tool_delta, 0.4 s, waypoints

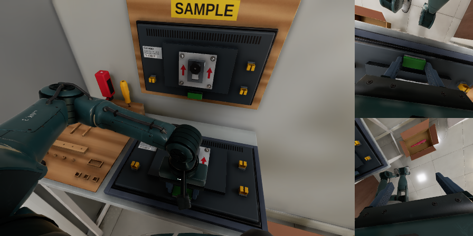R 409 212 35, 0 100 0, 91 0 -41, 110. L 15 472 223, 0 100 0, -97 0 25, 61. Base. Head 24 41. Camera 529, 0 66 75, 100 0 0

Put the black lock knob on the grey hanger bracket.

R500500501 L500501496500501500509
